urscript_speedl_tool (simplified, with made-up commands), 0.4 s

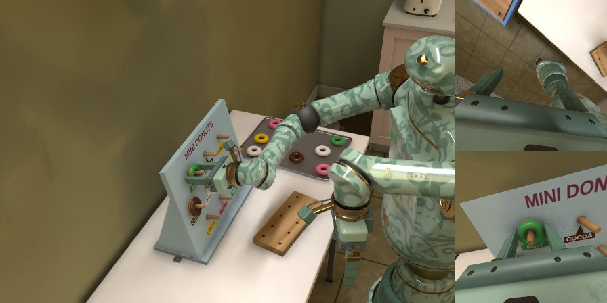R -132 1029 1284, -88 27 38, 40 0 92, 53. L 198 844 781, 0 100 0, -1 0 100, 110. Base. Camera 1279, -2 60 80, 100 4 0

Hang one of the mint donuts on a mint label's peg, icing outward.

right: speedl(in_tool([0.000, 0.001, -0.018, 0.00, -0.02, 0.00]), a=5)
right: rq_move(103)
left: speedl(in_tool([0.000, 0.000, 0.000, 0.00, 0.00, 0.00]), a=5)
left: rq_move(0)
set_base([0.000, 0.000, 0.000])
